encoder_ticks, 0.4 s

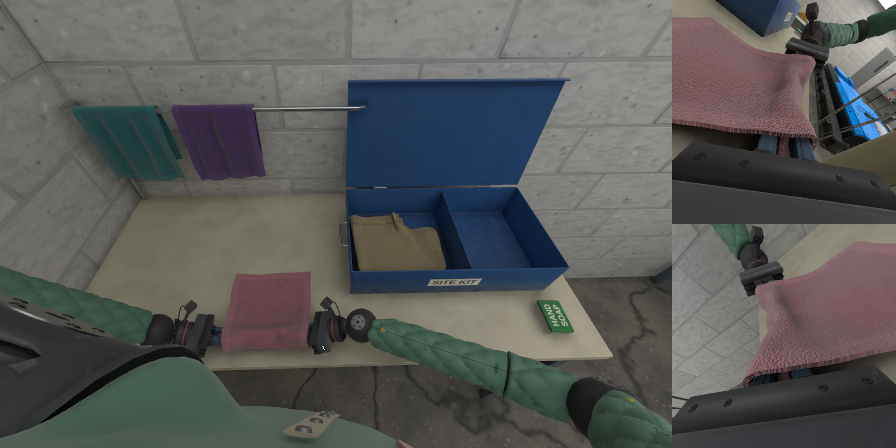R joints 36 22 -94 100 -70 26 -59, 360 253 34, -36 88 -31, 90 24 -36, 16. L joints 10 82 -84 109 22 41 -152, 304 396 33, 35 -88 -31, -82 -45 36, 16. Torso joints 923. Base. Head 20 49. Camera 132 34 859, 62 22 -76, 34 -94 0
2461,2302,979,3185,1250,2341,1373,16,2167,2979,1091,3291,2296,2511,314,16,923,0,0,2048,2277,2603

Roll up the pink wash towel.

2466,2333,989,3204,1267,2355,1358,16,2160,3004,1087,3286,2293,2543,315,16,924,0,0,2048,2276,2603
